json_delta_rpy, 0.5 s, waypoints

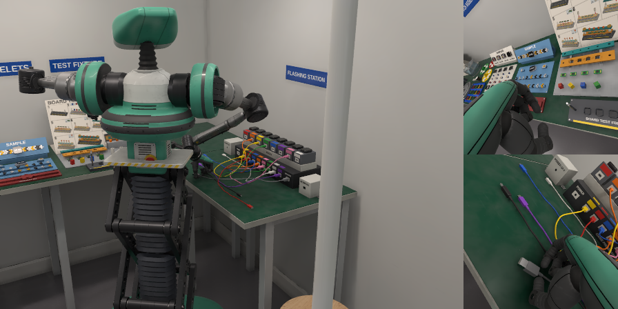R 368 -109 -5, 1 0 -100, 89 -45 1, 7, tips 18 31 106, 18 64 107, 6 44 74, -10 40 66, -21 39 60. L 374 360 247, -1 1 -100, -25 -97 0, 8, tips 18 -31 107, 18 -64 108, 6 -44 75, -10 -40 66, -21 -39 59. Base. Camera -1523 -483 763, 94 11 -32, 12 -99 0

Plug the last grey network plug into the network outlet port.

{"right": {"position": {"x": -0.8, "y": 0.3, "z": -2.3}, "rotation": {"roll": 0.0, "pitch": 0.2, "yaw": 0.1}, "grip": 0.01, "thumb": {"thumb_x": 0.0, "thumb_y": 4.1, "thumb_z": -0.1}, "index": {"index_x": 0.8, "index_y": -5.9, "index_z": 0.4}, "middle": {"middle_x": 0.0, "middle_y": 0.1, "middle_z": 0.2}, "little": {"little_x": 0.2, "little_y": 0.0, "little_z": 0.2}}, "left": {"position": {"x": 0.3, "y": -0.1, "z": -0.2}, "thumb": {"thumb_x": 0.0, "thumb_y": 0.1, "thumb_z": 0.0}, "index": {"index_x": 0.0, "index_y": 0.3, "index_z": 0.0}, "middle": {"middle_x": 0.0, "middle_y": -0.2, "middle_z": 0.1}, "ring": {"ring_x": -0.1, "ring_y": 0.0, "ring_z": -0.4}, "little": {"little_x": -0.4, "little_y": 0.1, "little_z": -0.1}}}
